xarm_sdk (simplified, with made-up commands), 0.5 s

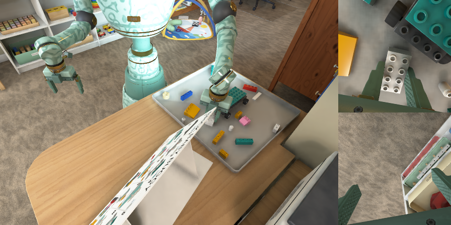R 372 -294 819, 0 0 -100, 0 100 0, 110. L 502 343 803, 0 -1 -100, 42 91 -1, 30. Base. Camera 1057 169 1440, -67 0 -74, -2 100 1
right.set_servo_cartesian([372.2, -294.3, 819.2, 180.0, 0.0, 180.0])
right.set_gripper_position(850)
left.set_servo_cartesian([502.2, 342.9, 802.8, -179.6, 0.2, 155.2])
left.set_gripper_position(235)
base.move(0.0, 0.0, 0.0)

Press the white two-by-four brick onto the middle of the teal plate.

right.set_servo_cartesian([372.1, -294.2, 819.3, 180.0, 0.0, 180.0])
left.set_servo_cartesian([495.4, 349.6, 849.2, -179.7, 0.3, 151.8])
left.set_gripper_position(152)
